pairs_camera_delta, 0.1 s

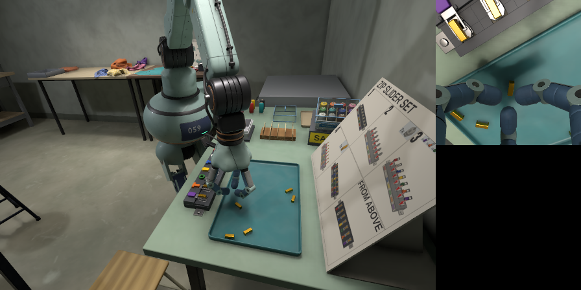R 38 119 579, 7 87 48, 97 -17 17, 16, tips 0 -16 133, 14 8 133, -14 8 133. Base. Camera 433, -8 -87 -48

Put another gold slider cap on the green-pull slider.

position x=+15 y=+18 z=-2 rotation rx=+0.5 ry=+5.7 rz=+3.1 grip=-1 thumb thumb_x=+0 thumb_y=+0 thumb_z=+0 index index_x=+0 index_y=+0 index_z=+0 middle middle_x=+0 middle_y=+0 middle_z=+0 | base forward=+0 left=+0 turn_left=+0.0
